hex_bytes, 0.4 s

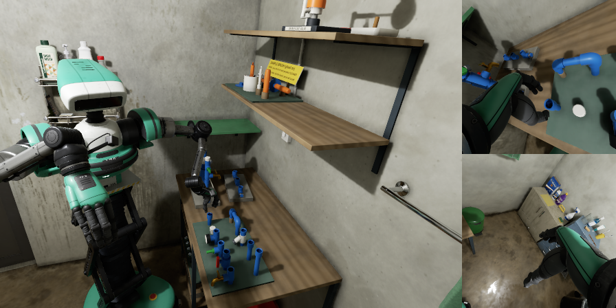R -286 437 497, 0 100 0, 72 0 -69, 96, tips 15 -12 123, 21 106 124, 4 106 125, -13 107 122, -28 104 102. L -55 822 1100, 1 100 0, -61 1 -79, 47, tips 15 -16 124, 24 -78 125, 6 -78 125, -10 -40 66, -21 -39 60. Base. Camera 939, 3 42 91, 100 -7 0

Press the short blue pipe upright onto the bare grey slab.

80080080080080080000080080080080080080080080080080080080080080080081682C9C2800800800AB47FF79A7FF800873800800872801800800800800800800800800800
